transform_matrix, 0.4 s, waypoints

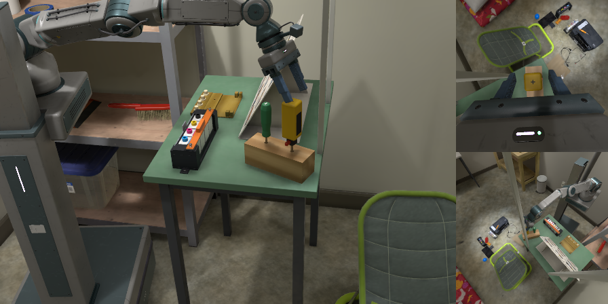R -187 -784 255, -25 -40 -88, -83 55 -1, 65. Base. Camera -1382 -698 856, 84 7 -54, 4 -100 -6
matrix: -0.492 -0.834 -0.250 -0.187 -0.733 0.551 -0.399 -0.784 0.471 -0.013 -0.882 0.255; gripper: 0.065
base: 0.000 0.000 0.000

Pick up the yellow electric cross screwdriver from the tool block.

matrix: -0.498 -0.829 -0.254 -0.187 -0.728 0.559 -0.398 -0.784 0.472 -0.013 -0.882 0.192
